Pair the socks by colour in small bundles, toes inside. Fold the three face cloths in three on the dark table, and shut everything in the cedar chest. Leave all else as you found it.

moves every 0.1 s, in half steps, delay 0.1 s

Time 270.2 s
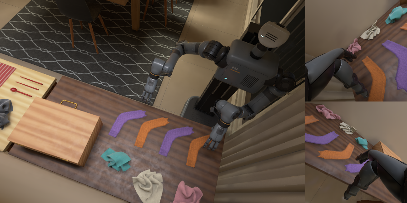C563 R517773407499600501458500409096t517487622i529606624m506607625r482607621e575756497 L605767330500600500542499591096t517513622i529394623m506393625r482393621e680774378

hold
R504498493t500506502i499494501m500494500r501494500
R510496482t500511502i499489501m500488500r501488500
R518494466t500512501i499489501m500488500r501489500
R525492452t500511500i500495500m500489500r501490500
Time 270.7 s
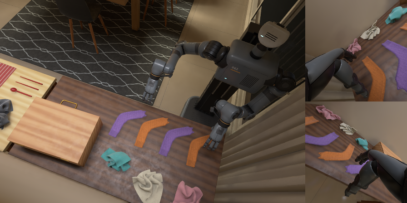C563 R519773403499600501458500409082t517498624i528595625m506596625r483596621e573756495 L605767330501600500542500591096t517513622i529394623m506393625r482393621e680774378

R531490439t500503500i500495500m500495500r500495500
R534488431i500499500m500499500r500496500
R536488428t500508500i500495500m500498500
R536488428t500502500i500498500m500499500r500499500
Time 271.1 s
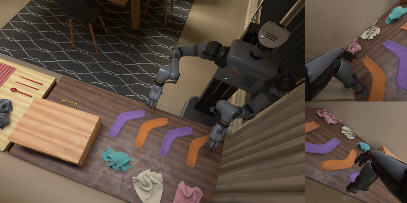C563 R527771388499600501458500409072t517503624i528591625m506591625r484590621e565756488 L605767330501600500542500591096t517513622i529394623m506393625r482393621e680774378

R538488429t500506500i500496500m500497500
R538486429t500498500i500501500m500499500
R536486428i500501500
R536488428i500501500m500501500
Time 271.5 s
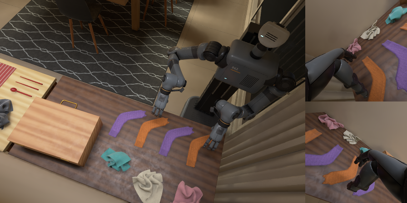C563 R535768373500600501458500409068t517505624i527590625m506589625r484590621e556756476 L605767330501600500542500591096t517513622i529394623m506393625r482393621e680774378

R533488433
R531488439
R525492452
R520494467
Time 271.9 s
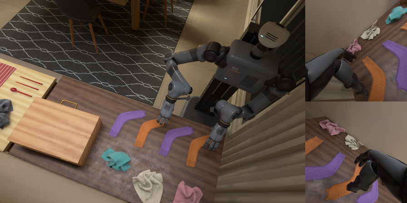C563 R541766360500600501458500409070t517504624i527590625m506590625r484590621e551755464 L605767330501600500542499591096t517513622i529394623m506393625r482393621e680774378

R511496483
hold
R500500500
R500500500
hold
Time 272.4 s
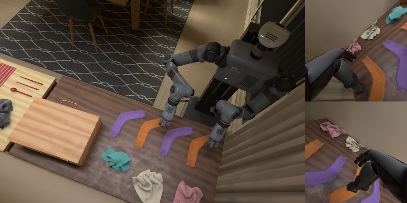C563 R543765358500600500458500409070t517504624i527590625m506590625r484590621e550755461 L605767330501600500542499591096t517513622i529394623m506393625r482393621e680774378

Le506500492
Le512498479
hold
hold
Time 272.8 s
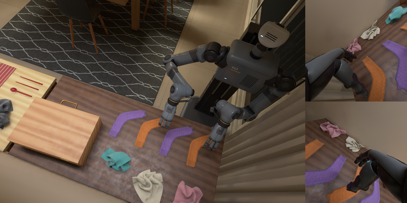C563 R543765357500600500458500409070t517504624i527590625m506590625r484590621e550755461 L605767330501600500542500591096t517513622i529394623m506393625r482393621e681774375

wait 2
B500500496
B500500490
B500500481
B500500473
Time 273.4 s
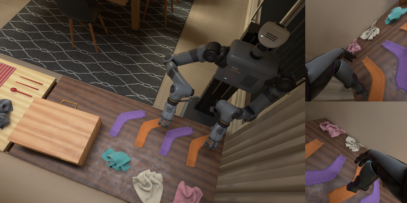C563 R542765359500600500456500410070t517504624i527590625m506590625r484590621e551755464 L603767331500600500543499590096t517513622i529394623m506393625r482393621e679774375

R498500503 B500500465
L499500502 B500500459
L499500502 B500500452
B500500447
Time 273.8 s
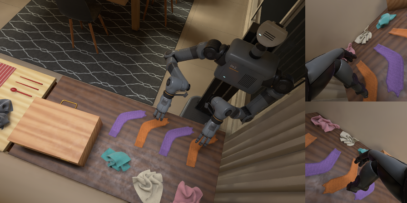C563 R534765371500600500448500415070t517504624i527590625m506590625r484590621e553755474 L593767337501600500552499586096t517513622i529394623m506393625r482393621e674774374

L499498502 B500500441
B500500436
R499500502 B500500431
B500500427
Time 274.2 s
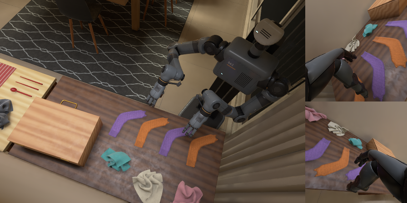C563 R523765399500600500432500427070t517504624i527590625m506590625r484590621e563755498 L574767354501600500568499574096t517513622i529394623m506393625r482393621e658774374

R501498503 B500500423
B500500420
B500500418
B500500416
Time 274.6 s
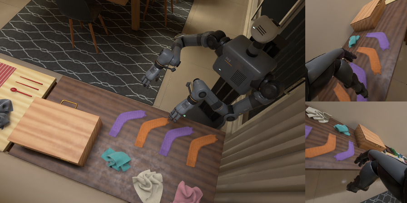C563 R517765433500600500417500444070t517504624i527590625m506590625r484590621e580755521 L556767377501600500583499556096t517513622i529394623m506393625r482393621e642774377

B500500415
L502500501 B500500415
B500500416
B500500417
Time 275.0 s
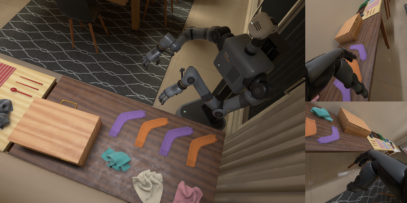C563 R520765471500600500406500467070t517504624i527590625m506590625r484590621e603755540 L543767407501600500594499533096t517513622i529394623m506393625r482393621e627774385

L500500500 B500500420
B500500423
B500500426
B500500430
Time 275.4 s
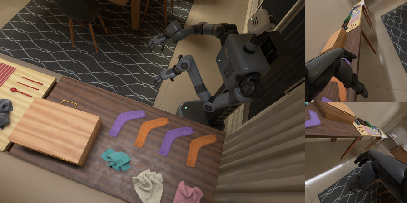C563 R531765504500600500400500490070t517504624i527590625m506590625r484590621e627755551 L539767437501600500599499510096t517513622i529394623m506393625r482393621e615774395

B500500435
B500500440
R499500497 B500500446
L499500497 B500500452
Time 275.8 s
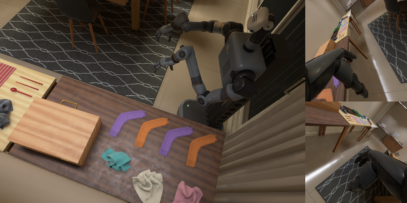C563 R546765529500600500400500510070t517504624i527590625m506590625r484590621e648755556 L540767461501600500600499491096t517513622i529394623m506393625r482393621e608774405

B500500459
B500500465
B500500473
R498500499 L499500497 B500500481
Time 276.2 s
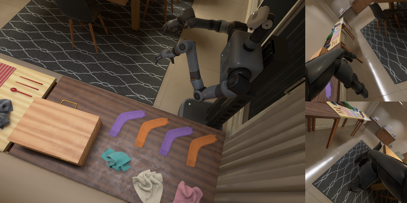C563 R556765541500600500402500520070t517504624i527590625m506590625r484590621e659755557 L543767474500600500598499480096t517513622i529394623m506393625r482393621e605774411

B500500488
R498500496 B501500495
B507500499
B519500501
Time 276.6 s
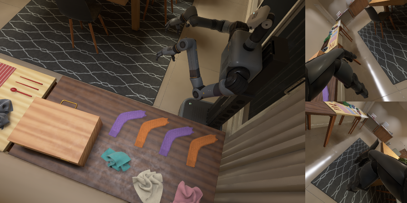C563 R560765545500600500403500525070t517504624i527590625m506590625r484590621e662755558 L544767479500600500597500476096t517513622i529394623m506393625r482393621e602774413

L496502499 B534500501
B546500501
B554500500
B559500500
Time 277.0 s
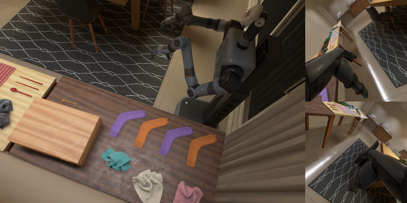C563 R547765548500600500403500524070t517504624i527590625m506590625r484590621e650755561 L532766482500600500597500476096t517513622i529394623m506393625r482393621e591774416

B561500500
B559500500
B553500500
B545500500
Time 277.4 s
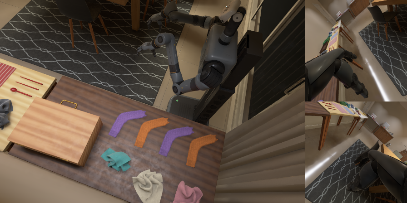C563 R522766555500600500403500524070t517504624i527590625m506590625r484590621e625755567 L506767488500600500597499476096t517513622i529394623m506393625r482393621e566774422

B533500500
B519500500
hold
B501500505
